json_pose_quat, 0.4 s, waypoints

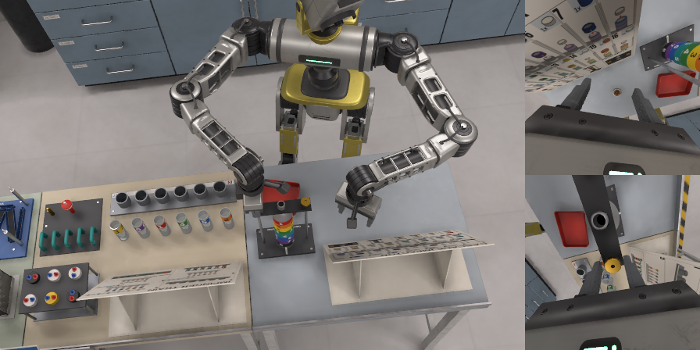R 520 -107 283, 0 0 -100, 97 26 0, 38. L 482 164 239, 0 0 -100, -32 -95 0, 74. Base. Camera 1116 150 1625, -45 -17 -88, -21 97 -8
{"right": {"position": [0.520, -0.107, 0.283], "rotation": [0.001, 0.610, 0.792, 0.000], "gripper": 0.038}, "left": {"position": [0.482, 0.164, 0.239], "rotation": [0.000, -0.987, 0.161, 0.000], "gripper": 0.074}, "base": [0.000, 0.000, 0.000]}

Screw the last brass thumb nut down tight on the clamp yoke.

{"right": {"position": [0.520, -0.107, 0.282], "rotation": [0.001, 0.204, 0.979, 0.000]}}
